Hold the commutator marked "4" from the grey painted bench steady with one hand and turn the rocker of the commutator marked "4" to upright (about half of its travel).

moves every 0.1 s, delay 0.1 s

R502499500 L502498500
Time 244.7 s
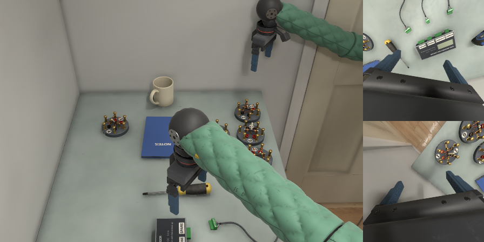C541 R571699559500600500444500417110e690689560 L501689396500600500443500418110e590634305

L499499504500500501500
R501498500 L496501511501499502500
L490505524502498504500
L482510537504498507500
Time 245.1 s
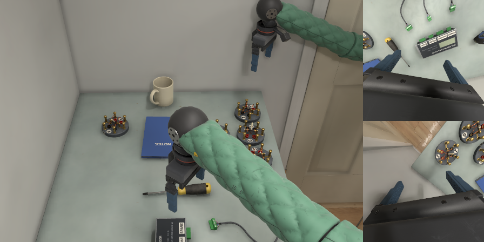C541 R572699559500600500444500417110e690689560 L500690398499600501444500417110e589636306

L478512547504498509500
L477512549504497509500
L477511548505497509500
L478511547505497509500
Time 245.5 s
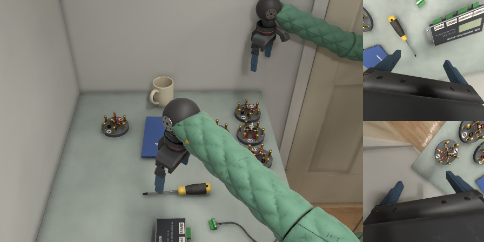C541 R571699559500600500444500417110e689689560 L489696419486599506448498415110e584649321

L478511547505497509500
L478511547505497509500
L477511548504497510500
L477511547504497510500
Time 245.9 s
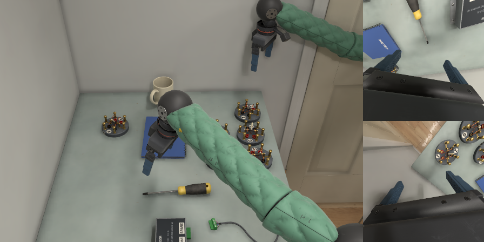C541 R571699559500600500444500417110e690689560 L478702439474596512452498412110e580660338

L477512549505497510500
L477512548505497509500
L477511547505497509500
L478511548505497510500
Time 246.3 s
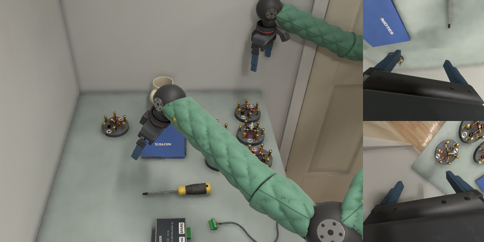C541 R571699559500600500444500417110e690689560 L467708460461591517456498410110e576668357

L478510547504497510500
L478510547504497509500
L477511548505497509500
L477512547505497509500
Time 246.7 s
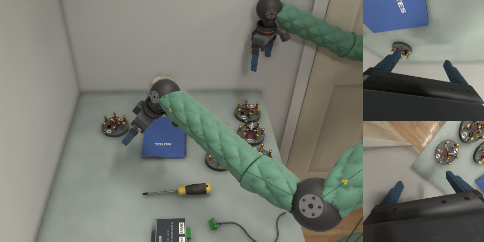C541 R571699559500600500444500417110e690690560 L456714481449583520460498408110e574673377

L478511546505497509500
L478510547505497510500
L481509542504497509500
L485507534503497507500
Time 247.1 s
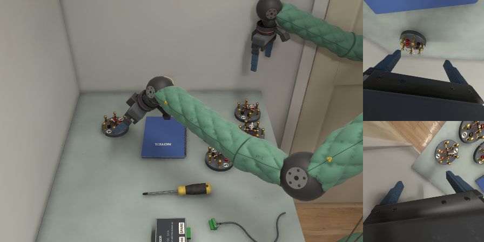C541 R571699559500600500444500417110e690690560 L445719502437574523465499406110e572674398

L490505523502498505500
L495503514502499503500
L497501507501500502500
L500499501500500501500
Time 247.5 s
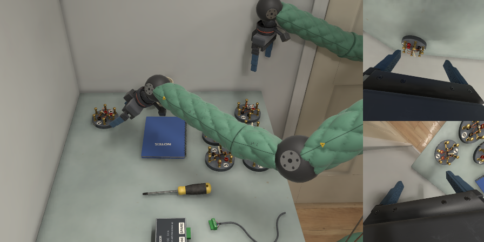C541 R571699559500600500444500417110e690690559 L441721510433570524467500406110e572673411

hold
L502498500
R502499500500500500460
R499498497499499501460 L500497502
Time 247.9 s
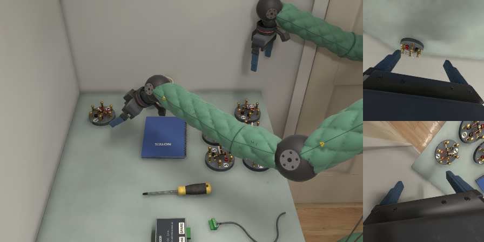C541 R571699559500600500444500417110e690690560 L441722511432570524467500406110e572673412

R494498492499497502460 L497496504
R485496482498493505460 L493493509
R476495471496489508460 L488490514
R470493463495487509469 L485487518
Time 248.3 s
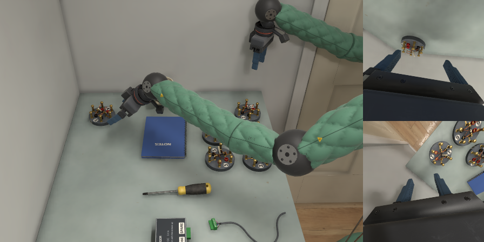C541 R568698555497600498448497415053e688690558 L439721513432570524467500406110e570672415

R469493461495487509500 L485487518
R471493463495487509500 L485488517
R471493462495486510500 L485486519
R476494470496489508500 L489488514
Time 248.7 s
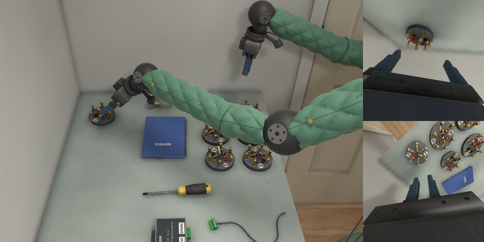C541 R553696537484598488470483406022e680689552 L430716522432570524467500406110e566664426

R485495480497493505500 L494491510
R493496489498496503500 L498495505
L500495501
R501498499500500501500
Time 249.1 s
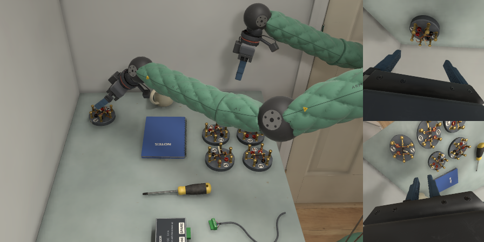C541 R546695529479596482481478404022e676688548 L427714526432570524467500406110e563659433

hold
hold
R501502501 L502501500
R501508501e495506500 L502507500e497499515
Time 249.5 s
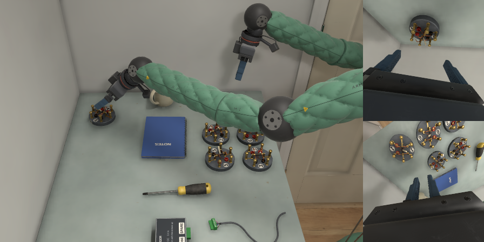C541 R546695529478596482481478404022e676689548 L427714525432570524467500406110e563659433

R502516500e495515500 L502515500e496507514
R502522500e496520500 L502522500e496511515
R501522501e496519500 L501521500e497510515
R501522500e496519500 L502521500e497511515
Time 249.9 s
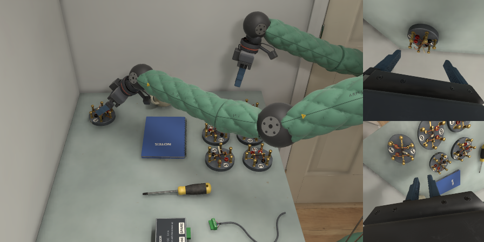C541 R546703529478596482480478404022e676695548 L427722526432570524467500406110e563664433

R502516500e494517501 L502516499e497511513
R502509500e493514501 L502509499e496509511
hold
hold
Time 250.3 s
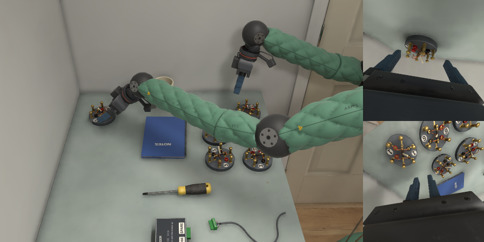C541 R546710529478596482481478404022e676703548 L427729525432570524467500406110e563674433

hold
hold
L502498500
R501501500 L502500500
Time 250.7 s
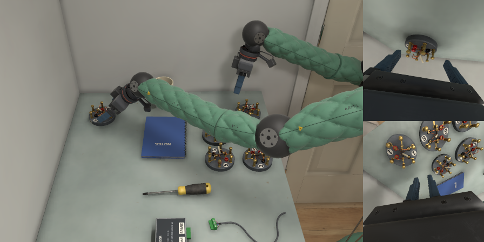C541 R546709529478596482480478404022e676704548 L427729525432570524467500406110e563674433

R501507500e496506500 L502506500e497498514
R502514500e495513500 L502512500e497506514
R502516500e495516501 L501515500e497509513
R501510501e495510501 L501509500e497503513
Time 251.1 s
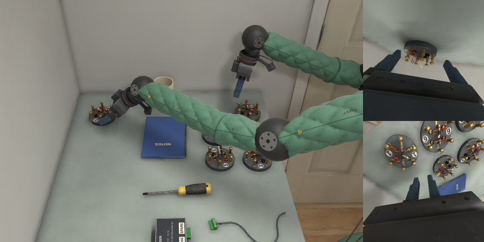C541 R546715529479596482480478404022e676707548 L427733525432570524467500406110e563677433

hold
hold
R502498499
hold
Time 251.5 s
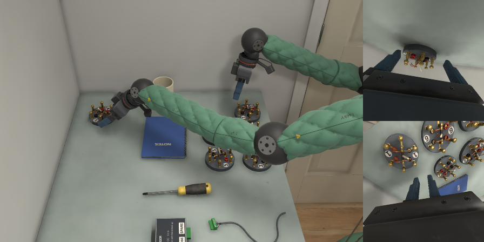C541 R546716529478596482480478404022e676710548 L427735525432570524467500406110e563680433

hold
L500499502
L495499506501501502500
L490499510501503503500
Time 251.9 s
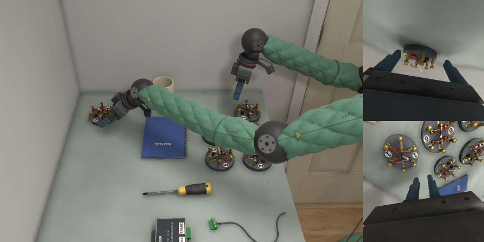C541 R546716529478596482480478404022e676710548 L426736526432569524467500406110e563680433

L488502511
L489505509501501501500
L493505504500501501500
L498502501500501501478
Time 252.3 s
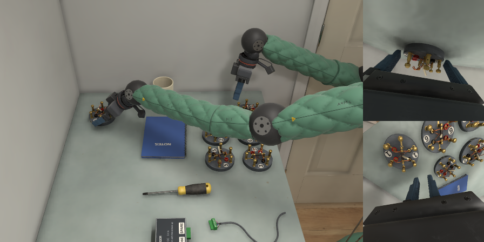C541 R546716529478596482480478404022e676710548 L420738530431567527464500407110e560672443

L501499499
L503497498
hold
hold
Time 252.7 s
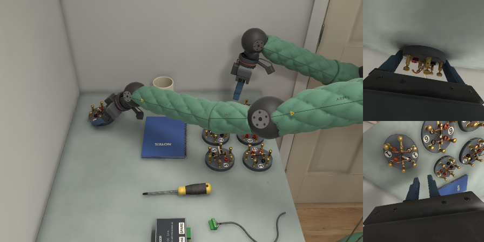C541 R546716529478596482480478404022e676710548 L419740531431567527463500407099e559669446

hold
L505494499
L506487498500502500500
L509478497500506500500
L516468493500512500500
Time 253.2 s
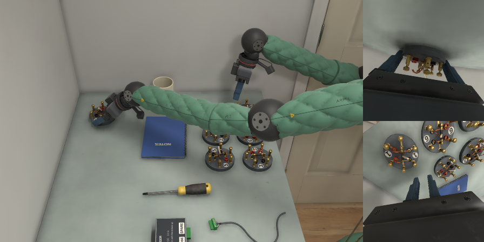C541 R546717529479596482480478404022e676710548 L419738531431567528462500407099e559671443

R500498499 L525464489501516500500
R494497497499498502500 L532471485501518501500
R485495494498495504500 L538481483501519501500
R473493490497490507500 L542490482500519500500
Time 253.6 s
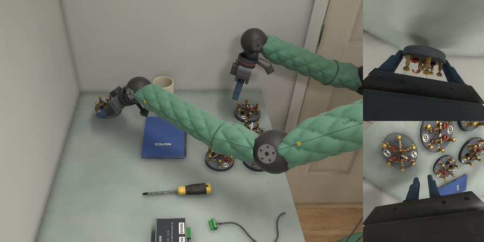C541 R546716528478596482481478404022e675710548 L427727527438567540446500416099e562682422

R463492486496487509500 L544494480500519500500
R459490483495486510500 L545496479501519500500
R461489480495486510500 L545496478501519500500
R461488479496487510500 L546495478500519500500
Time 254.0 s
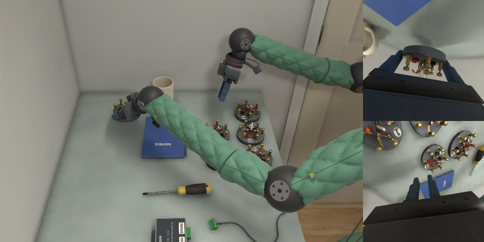C541 R530713522471591471502470405022e665705546 L448724518453567557423500437099e566690398

R462488478496487510500 L547495478500519500500
R462487477495486510500 L547495478501519500500
R462487477495486510500 L546495478501519500500
R462486475495486510500 L546495478500519500500
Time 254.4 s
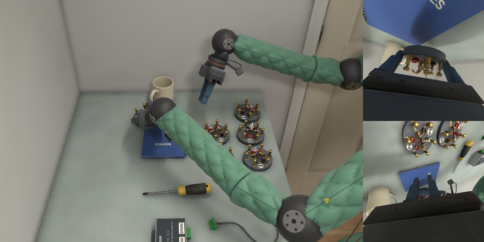C541 R512709512466584458526466410022e653698542 L468723508471567568408500461099e570691377

R465487474496487510500 L545495478500519500500
R472488477497489509500 L541495479501517500500
R479490481497492507500 L535496482501514500500
R487492488498495504500 L525496488500510500500
